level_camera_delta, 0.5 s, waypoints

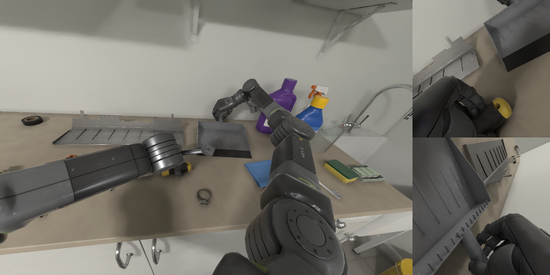R 116 352 701, -11 91 41, -97 0 -25, 15, tips 17 31 124, 24 63 126, 3 60 125, -13 57 122, -28 58 109. L -59 385 347, 7 99 12, 18 10 -98, 29, tips 15 -19 124, 21 -65 126, 4 -62 126, -12 -61 122, -28 -63 109. Camera 1300, 6 57 82, 99 -11 0

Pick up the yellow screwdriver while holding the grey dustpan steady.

R500500500500500500485t499542478i496479491m501486494r501492497l500501500 L500502500500500500481t505453481i499527489m500513494r500508499l500505500
